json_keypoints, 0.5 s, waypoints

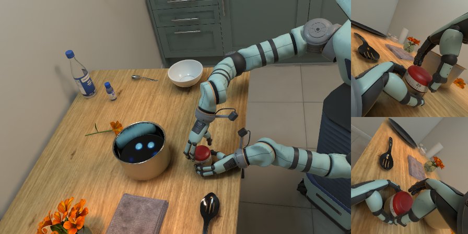R 726 -188 65, 0 -1 -100, 99 16 0, 67, tips 12 0 105, 17 79 105, 3 80 106. L 728 -185 18, 33 -90 -29, -94 -34 0, 56, tips 13 -3 105, 17 -72 105, 4 -72 105. Camera 1008 395 874, -26 -67 -70, -83 53 -19
{"right": {"points": [725.9, -186.0, 185.2, 682.6, -194.5, 65.4, 768.6, -181.0, 65.0], "thumb": [12.4, -0.3, 104.5], "index": [17.2, 79.3, 105.3], "middle": [3.3, 79.6, 105.6]}, "left": {"points": [688.1, -76.9, 53.0, 691.9, -197.8, 18.1, 763.3, -171.7, 18.4], "thumb": [12.6, -3.3, 104.8], "index": [17.3, -71.6, 105.4], "middle": [3.9, -72.3, 105.3]}}

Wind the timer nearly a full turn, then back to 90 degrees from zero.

{"right": {"points": [727.9, -189.0, 185.1, 709.5, -229.0, 65.3, 746.2, -149.8, 65.0], "thumb": [12.6, -0.4, 104.5], "index": [17.2, 79.3, 105.2], "middle": [3.3, 79.7, 105.6]}, "left": {"points": [688.2, -76.8, 52.8, 699.1, -195.2, 18.0, 756.4, -174.2, 18.2], "thumb": [13.3, -25.5, 103.6], "index": [17.7, -58.2, 104.3], "middle": [3.5, -63.9, 104.0]}}
